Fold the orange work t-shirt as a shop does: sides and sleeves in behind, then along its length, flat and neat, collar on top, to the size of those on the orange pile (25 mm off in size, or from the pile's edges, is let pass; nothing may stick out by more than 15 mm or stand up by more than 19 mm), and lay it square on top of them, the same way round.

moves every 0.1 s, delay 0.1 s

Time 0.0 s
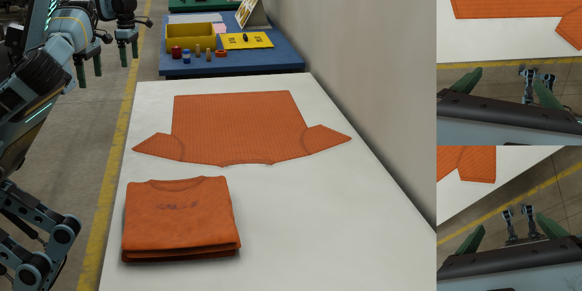C524 R396629667500600500480500402110e381600596 L413641758500600500480500402110e351600800

hold
B500503505
B499509518
B499517535
B498525549
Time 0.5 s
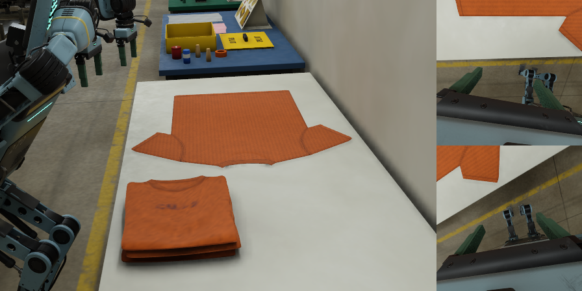C524 R396629672500600500483500401110e383600599 L411640764499600501484500401110e348600802

B497529556
B497529556
B498525550
B498518537
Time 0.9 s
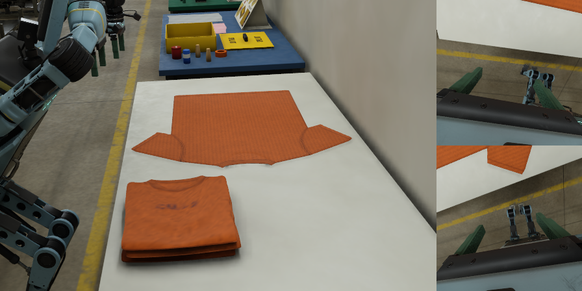C524 R396629700500600499500499400110e395600624 L396641793500600500500500400110e328600819

B499509520
hold
hold
hold
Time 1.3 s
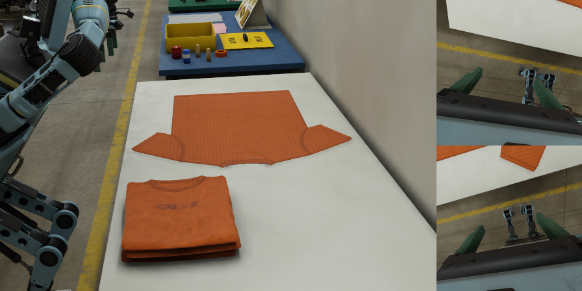C524 R395629708500600499505499400110e399600636 L390641801500600500505500400110e318600826

hold
hold
hold
hold
R502500496500497500497 L506500501500503500497
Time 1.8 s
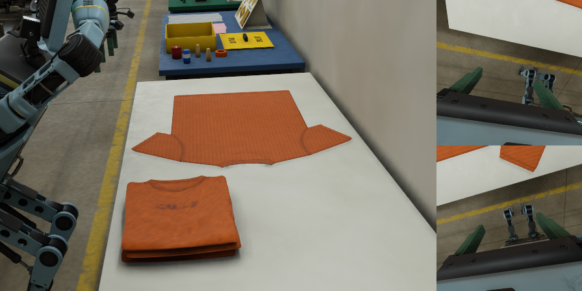C524 R395629708500600500505500400110e399600636 L390641800500600500505500400110e319600825

R505500491500493500494 L511500502500507500494
R507501488500491500500 L515501502500509500500
R508502487500490500495 L516501502500510500495
R508503487500489500500 L517502503500511500500
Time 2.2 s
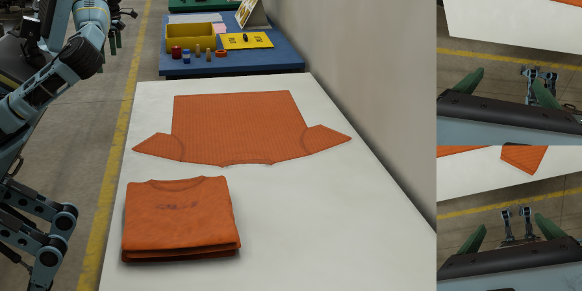C524 R397629705500600500513500401104e400601633 L394641801499600500497500400104e322599825

R508503486500488500495 L519502503500512500495
R509504485500487500500 L520503503500513499500
R510506485500486500495 L521504503500514499495
R510507485500485500500 L522505503500515500500
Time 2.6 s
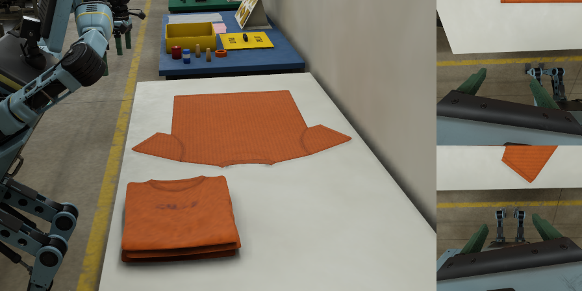C524 R400631699500600500531500405094e403605628 L402642802499600500479500402094e329598824

R511509485500485500494 L523506504500515500494
R512511485500484500500e502506484 L524507504500516499500
R512512485500483500494e499502482 L524508503500517499494
R512513486500483500500e501506484 L524509503500517500500
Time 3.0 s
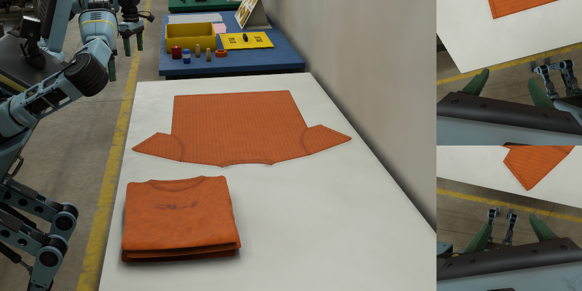C524 R405635692500600500552500414083e405610621 L412644803499600500457500410083e338598823

R513515487500483500493e504513486 L524511504500517500494
R513517488500482500500e503511486 L525512503500517499500
R513518488500482499494e501508485 L525513503500517499493
R513519489500482499500e501509486 L524513503500518499500
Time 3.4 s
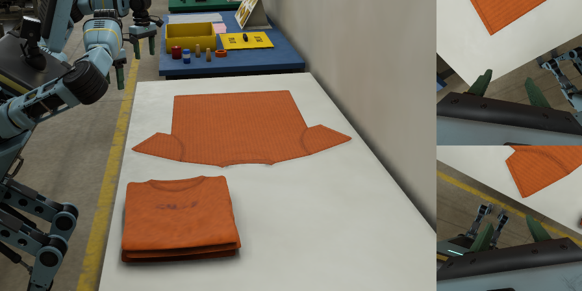C524 R410641686499600500572500431070e405614614 L422649805499600500435500424071e347599821

R513521490500482500494e501510487 L524515503500518499494
R513521491500482500500e502512489 L524516503500518500500
R513521492500483500494e503513492 L523516503500517500494
R513522494500483500500e502511492 L522516502500517499500
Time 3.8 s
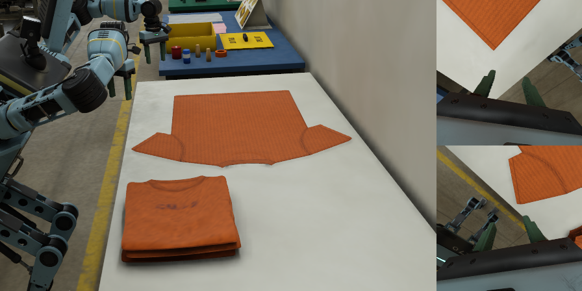C524 R416650682500600500588500453058e406618609 L433655806499600500417499444058e357601818

R513522495500483500494e500506493 L521517502500517499495
R512521496500484500500 L520517502500516499500
R512521496500485499500 L520517502500515499497
R512523497500487499500 L519517502500513499500
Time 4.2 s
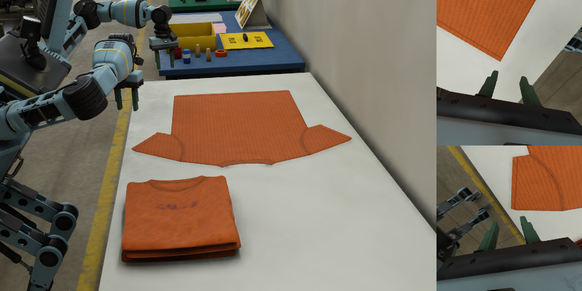C524 R421659679499600500597501476046e406622606 L442662806500600500406500467047e366605816

R511524498500490500497 L517519501500511500500
R510526499500492500500 L516522501501509500500
R509527500500493500500 L514525501500508500500
R508528500500493500500e502512499 L513526501500507499500
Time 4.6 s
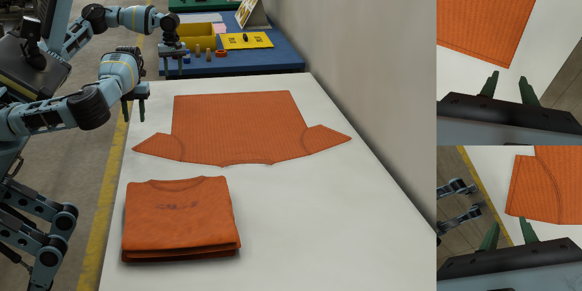C524 R426670678500600500600500493043e408630605 L449671807500600500401500484044e373610813

R508528500500494500500 L512526501500506499497
R507525501500495499500 L510524500500505500497
R506522501500496499500 L509521500500504500500
R504513501500497500500 L505512500500503499500
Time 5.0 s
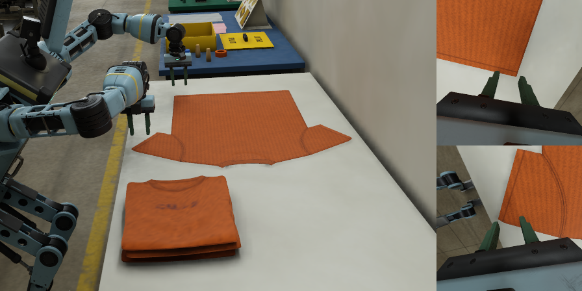C524 R429682678500600500600500502043e409635604 L454682807500600500400500493041e379615812

R501504500 L501504501
hold
L500500500
hold
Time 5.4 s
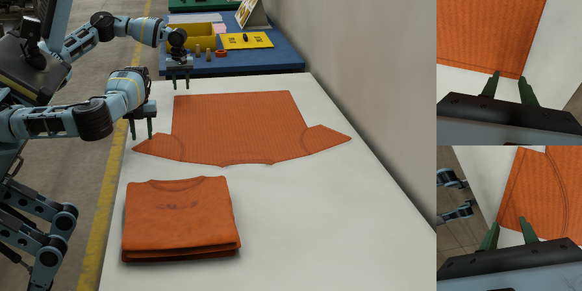C524 R430685678500600500600500505043e409637605 L456685807500600500400500496041e380617812

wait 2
L501499499
hold
L500500500
hold
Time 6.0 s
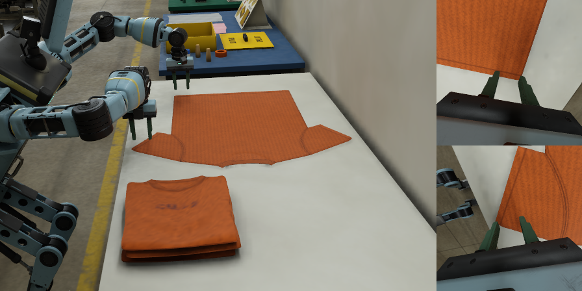C524 R430685678500600500600500504043e409637605 L456685807500600500400500496041e380617811

hold
R500503500 L500503500
R500506500 L500506499
R499509500 L499509500
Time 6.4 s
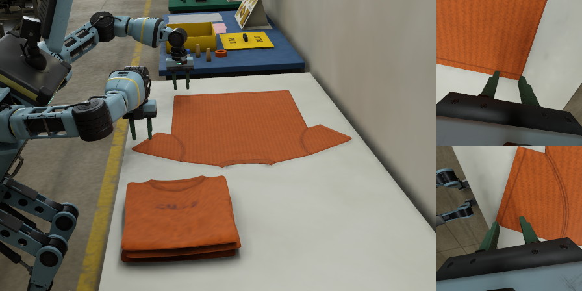C524 R430685678500600500600500504043e409637605 L456685807500600500400500496041e380617812

R499510500 L499511500
R499512500 L499512500
R499512500 L499512499
R499512500 L499512499
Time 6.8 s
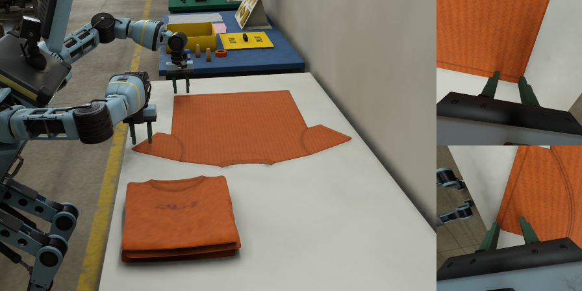C524 R430690678500600500600500504043e410640604 L456690807500600500400500496041e380619812

R499511500 L499511500
R500509500 L500509500
R500508499500500500497 L500507500
L500505500
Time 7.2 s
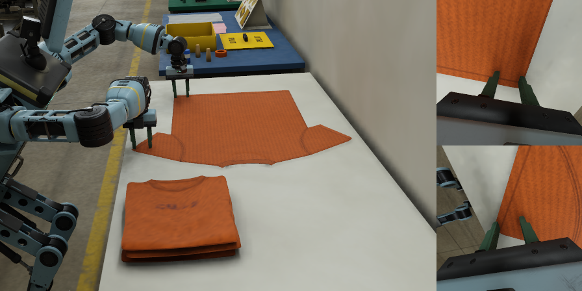C524 R430693678500600500600500504043e410642604 L455694807500600500400500496041e381620813

R500508500
hold
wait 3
R500507500500500500497 L500504500500500501497
R500506500
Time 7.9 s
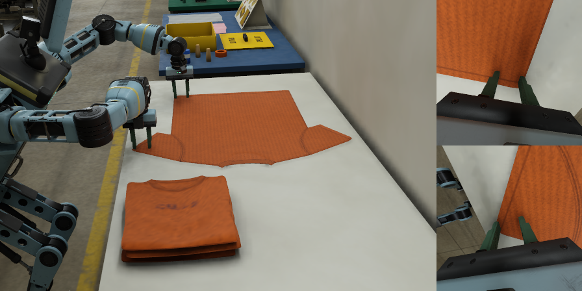C524 R429693678500600500600500504040e410642604 L455694807501600500400501496041e381620813

R500505499 L500503500500500501497
R500504499499500500497
hold
R501503500
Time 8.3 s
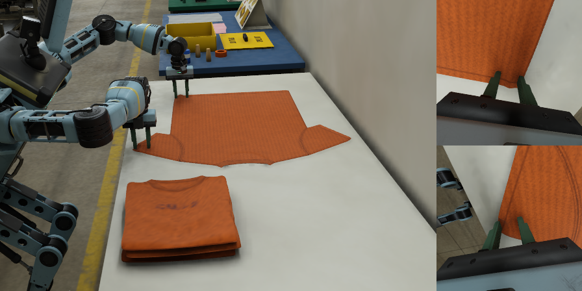C524 R429693678500600500600500504035e410642604 L455694807500600500400500496036e381620812

hold
hold
R500504500500500500497 L500503500500500500497
R500504500500500500508
hold
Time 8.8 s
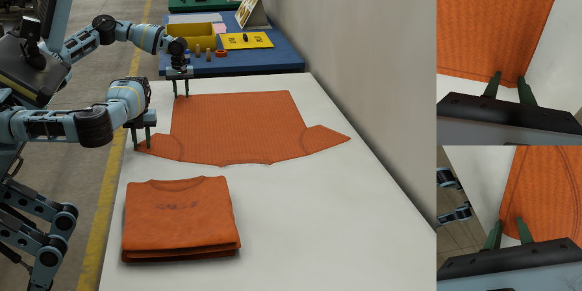C524 R429693678500600500600500504032e410642604 L455694807500600500400500496035e381620812

hold
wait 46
R500503500500500500496 L500503500500500501496
hold
R501504500
